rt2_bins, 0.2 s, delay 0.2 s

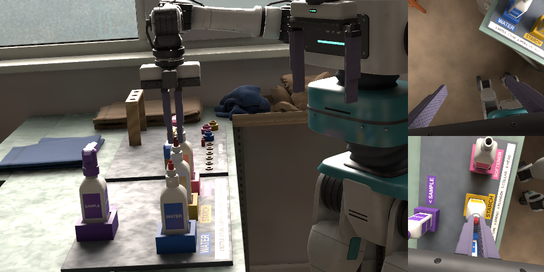R 488 -156 200, 0 0 -100, -82 57 0, 10. L 361 187 333, 0 0 -100, 0 -100 0, 128. Base. Camera 1236 1092 610, -53 -80 -27, -82 57 -6

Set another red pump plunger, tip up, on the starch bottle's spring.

0 128 128 123 128 128 128 241 128 128 128 128 128 128 0 128 128 128
